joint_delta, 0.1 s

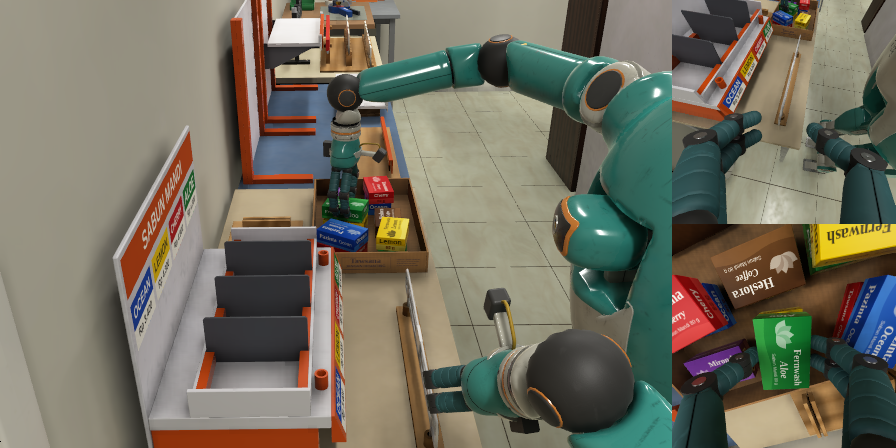R joints 46 86 -44 79 92 -78 -68, 437 -553 62, 0 1 -100, 30 95 0, 51, tips 0 -34 145, 12 34 146, -12 34 146. L joints 19 63 5 137 -78 74 -117, 319 166 202, 13 -74 -66, -98 -17 1, 49, tips 0 34 146, 12 -33 147, -12 -33 147. Torso joints 469. Base. Camera 462 712 683, 0 -88 -47, -100 1 -1

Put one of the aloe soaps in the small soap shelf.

R520508508517503473552485t500509499i500493499m500493499 L499500500500500500499501t500501500i500499500m500499500 B500500500
